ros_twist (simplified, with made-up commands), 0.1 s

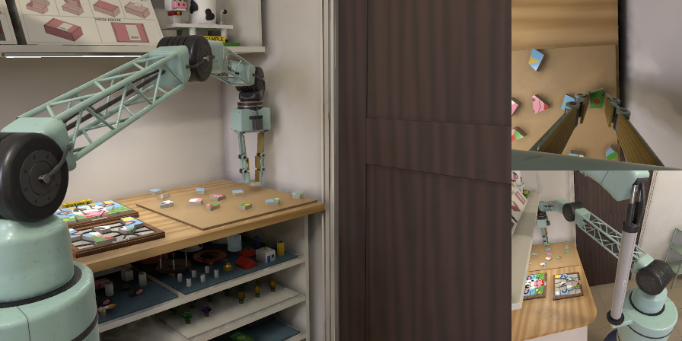R 975 548 62, 0 0 -100, 98 -20 0, 35. Base. Camera -185 -883 425, 62 76 -18, 77 -64 -3

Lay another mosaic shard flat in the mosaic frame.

twist: {linear: {x: -0.145, y: -0.056, z: 0.034}, angular: {x: -0.01, y: 0.01, z: 0.48}}
gripper: {position: 0.026}
cmd_vel: {linear: {x: 0.000, y: 0.000}, angular: {z: 0.00}}
